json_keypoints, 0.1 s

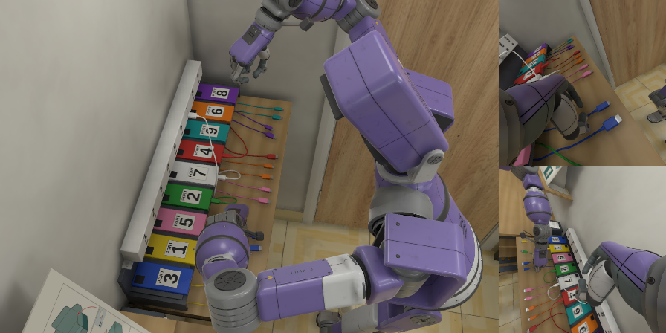R 398 -225 1263, -1 0 -100, 70 71 -1, 4, tips 18 33 107, 18 61 108, 6 44 74, -10 40 66. L 382 -15 883, -7 5 -100, -6 100 5, 5, tips 17 -33 106, 18 -61 108, 7 -44 74, -10 -40 66. Base. Camera 256 595 2078, 10 -57 -82, -98 -17 0
{"right": {"points": [398.9, -224.3, 1383.5, 389.6, -233.4, 1263.6, 406.7, -216.1, 1263.4], "thumb": [17.5, 33.1, 106.7], "index": [18.1, 61.3, 107.8], "middle": [6.5, 43.7, 74.5], "ring": [-10.1, 40.0, 66.1]}, "left": {"points": [391.2, -20.6, 1002.5, 381.6, -2.4, 883.7, 383.2, -27.1, 882.4], "thumb": [17.4, -32.6, 106.4], "index": [18.0, -61.0, 107.7], "middle": [6.7, -43.7, 74.1], "ring": [-9.8, -40.2, 66.1]}, "base": [0.0, 0.0, 0.000]}

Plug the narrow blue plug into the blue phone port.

{"right": {"points": [399.2, -224.0, 1383.4, 390.0, -233.1, 1263.5, 407.0, -215.8, 1263.4], "thumb": [17.5, 32.9, 106.7], "index": [18.3, 61.5, 107.5], "middle": [6.4, 43.0, 74.0], "ring": [-10.1, 40.0, 66.2]}, "left": {"points": [384.8, -21.8, 997.6, 378.1, -2.7, 878.7, 377.2, -27.6, 877.4], "thumb": [17.5, -32.4, 106.6], "index": [18.0, -60.7, 107.6], "middle": [6.6, -43.6, 73.7], "ring": [-9.9, -40.0, 66.2]}, "base": [0.2, 0.0, 0.000]}
